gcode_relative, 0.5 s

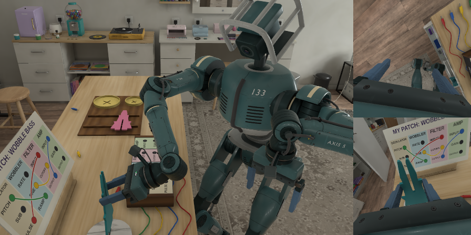R 645 -84 187, 64 -63 -44, -71 -70 -2, 52. L 377 268 234, 0 0 -100, 0 -100 0, 110. Base. Camera 979 487 787, -64 -59 -49, -69 73 2

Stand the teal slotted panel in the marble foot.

T1 G91 G1 X6.4 Y5.0 Z-16.7 A-1.2 B0.0 C0.1 S42.1
